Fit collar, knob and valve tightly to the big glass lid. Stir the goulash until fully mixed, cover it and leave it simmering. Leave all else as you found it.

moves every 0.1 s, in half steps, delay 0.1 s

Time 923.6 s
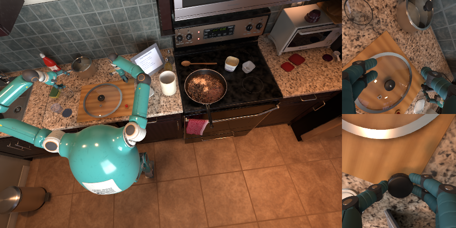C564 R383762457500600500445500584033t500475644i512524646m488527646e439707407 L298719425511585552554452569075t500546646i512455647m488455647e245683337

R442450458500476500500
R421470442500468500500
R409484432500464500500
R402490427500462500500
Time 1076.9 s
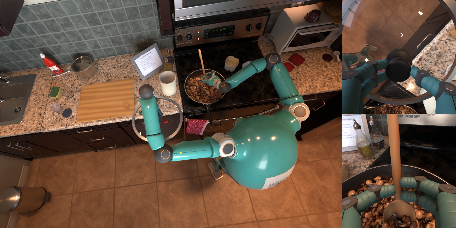C564 R541755442454545577586501551005t500487630i512509631m488509630e632698423 L457722356500600500431500573033t500526645i512476646m488476646e474697291

R502432404499492498500
R518444396500494500500e492450475
R534484404500494500500e488470481
R538526424500492500500e485498492
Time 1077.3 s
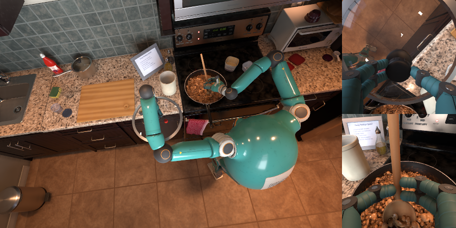C564 R544744423451545574583501555005t500487630i512509631m488509630e631690419 L457722356500600500431500573033t500526645i512476646m488476646e474697291

R509552466500492500500
R472554507500492500500
R447538554500492500500
R436520589499492498500e507528514
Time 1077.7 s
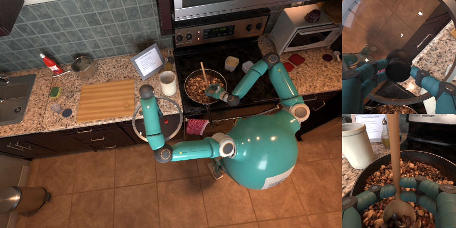C564 R541755420446545571580500561005t500487630i512509631m488509630e627696420 L457722356500600500431500573033t500526645i512476646m488476646e474698291

R432506607500492500500e508522512
R431500610500492500500e500524509
R429500606500492500500e488524504
R428492600501492502500e481520498
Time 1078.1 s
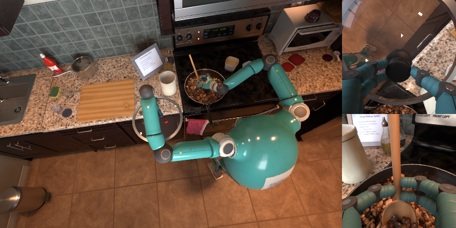C564 R527756441443546568577500564005t500487630i512509631m488509630e628699421 L458722356500600500431500573033t500526645i512476646m488476646e474698291

R440472589501492502500e484508495
R453462578500492500500e484506495
R460472570501492502500e484510495
R470502556501490502500e484522499
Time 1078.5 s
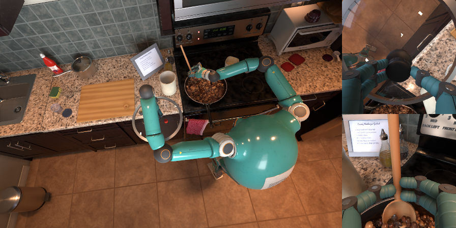C564 R514750461439546564572500569005t500487630i512509631m488509630e622703420 L457722356500600500431500573033t500526645i512476646m488476646e474698291

R503532528501492502500e508526512
R537548494500492500500e543528527
R570536457500492500500 Lt500469486i500523491
R589514432499492503500
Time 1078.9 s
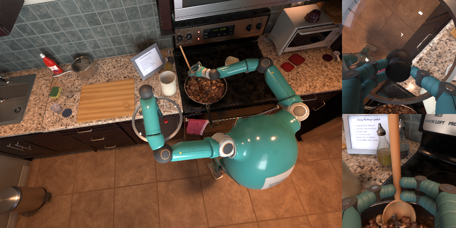C564 R517757463435546561568500573005t500487630i512509631m488509630e625707423 L457722356500600499431501573033t500526645i512476646m488476646e474697291

R594498420499492503500
R591494419500492500500e582476512
R572466422499492498500
R555440424499492498500
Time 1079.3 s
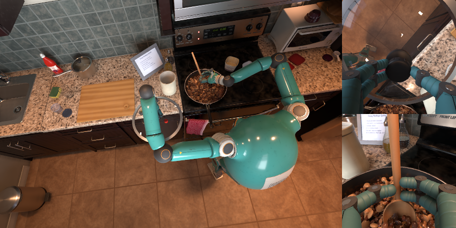C564 R537756446431544557564500577005t500487630i512509631m488509630e644705428 L457722356500600500431500573033t500526645i512476646m488476646e474698291

R560434424499492498500
R578446428499494498500e568452483
R586486444500494500500e573478489
R577526462500492500500e567510499
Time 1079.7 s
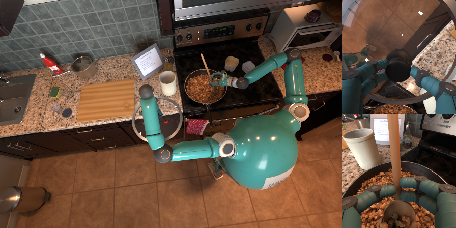C564 R551744430428545553560500580005t500487630i512509631m488509630e658694425 L457722356500600500431500573033t500526645i512476646m488476646e474698291

R529550478499492498500e522530511
R473554491499492498500e465536516
R422538511500492500500e430528513
R392522531500492500500e416520507
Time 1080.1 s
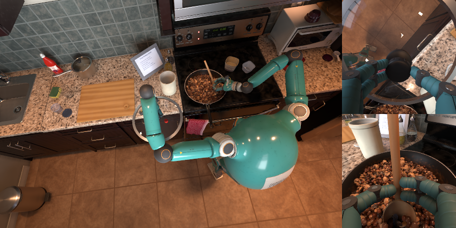C564 R551755427425545548554500584005t500487630i512509631m488509630e658700428 L457722356500600500431500573033t500526645i512476646m488476646e474698291

R380506542500492500500e412514500
R378500543500492500500e409514493
R380498537501492502500e408512487
R382490534501492502500e410506479
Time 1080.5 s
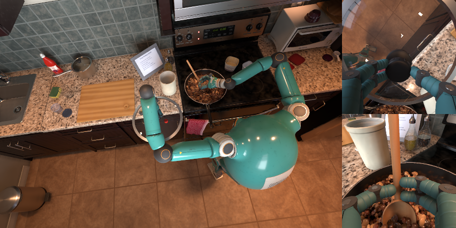C564 R527756434423546544550500587005t500487630i512509631m488509630e643702427 L457722356500600500431500573033t500526645i512476646m488476646e474698291

R398476533500492500500e421494473
R419458531501494502500e440480470
R456470518501496502500
R486484507
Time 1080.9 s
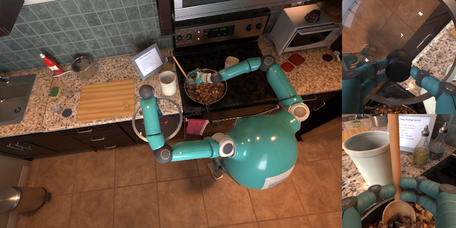C564 R507750441420545540545500589005t500487630i512509631m488509630e626701421 L457722356500600500431500573033t500526645i512476646m488476646e474698291

hold
hold
hold
hold
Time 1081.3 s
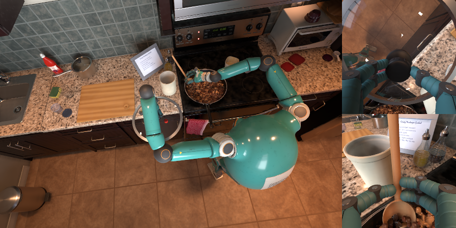C564 R506749441420545540545500590005t500487630i512509631m488509630e625700420 L457722356500600500431500573033t500526645i512476646m488476646e474698291

hold
hold
hold
hold
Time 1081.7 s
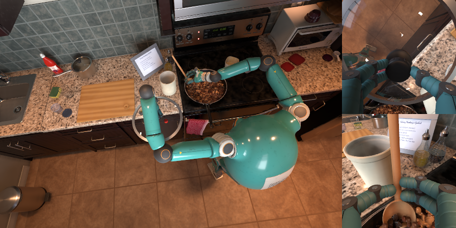C564 R506749441420545540545500590005t500487630i512509631m488509630e625700420 L457722356500600500431500573033t500526645i512476646m488476646e474698291

hold
hold
hold
R475506508498498501500
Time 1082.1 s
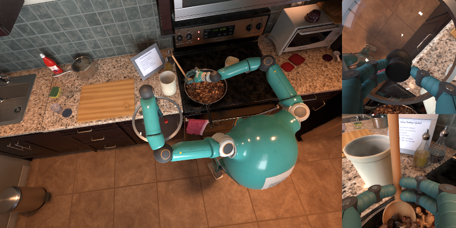C564 R506749441420545540545500590005t500487630i512509631m488509630e625700420 L457722356500600500431500573033t500526645i512476646m488476646e474698291

R456514518498494501500
R484534522500492500500
R534548518500492500500
R584536511500492500500
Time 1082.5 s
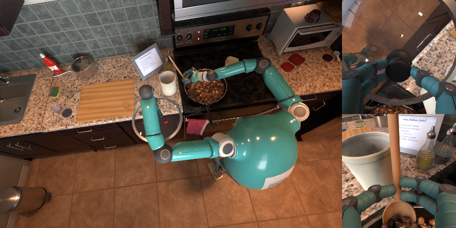C564 R504756445418545536540500592005t500487630i512509631m488509630e624706422 L457722356500600500431500573033t500526645i512476646m488476646e474698291

R612512499500492500500e611502540
R622500493500492500500e621490530
R621494490500492500500e622486518
R603468481500492500500e606466501
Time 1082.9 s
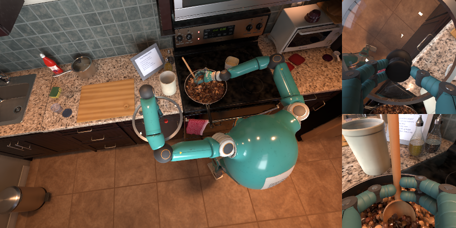C564 R529757445416545531535500594005t500487630i512509631m488509630e649705429 L457722356500600500431500573033t500526645i512476646m488476646e474698291

R586442474499492498500e589444485
R590432478499492498500e594430472
R605446489497492499500e602438463 Le499500503
R600484507498492501500e597474470
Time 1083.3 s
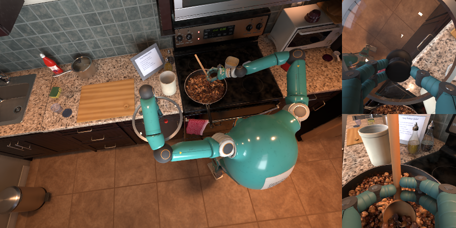C564 R547746441415545527530500595005t500487630i512509631m488509630e665696426 L457722356500600500431501573033t500526645i512476646m488476646e474698291

R582524516500492500500e579518487
R537552501499492498500e539552509
R484552477500492500500e495564525
R432540463500492500500
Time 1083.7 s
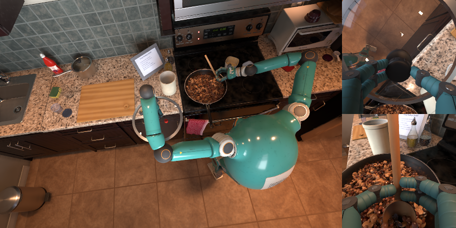C564 R558753440413545521524500597005t500487630i512509631m488509630e680702425 L458722356500600499431501573033t500526645i512476646m488476646e474698291

R396516459500492500500
R380508459500492500500
R377500458501492502500e379508510
R380498456501492502500
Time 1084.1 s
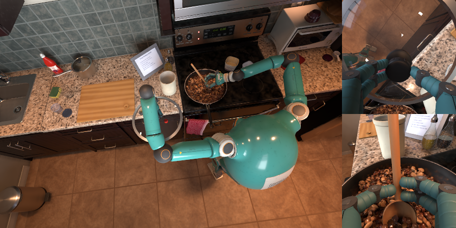C564 R537756432412546516518501598005t500487630i512509631m488509630e663706429 L457722356500600499431500573033t500526645i512476646m488476646e474697291

R387492455500494500500
R400474464500494500500
R412460473501492502500
R424476479501492502500e425472469
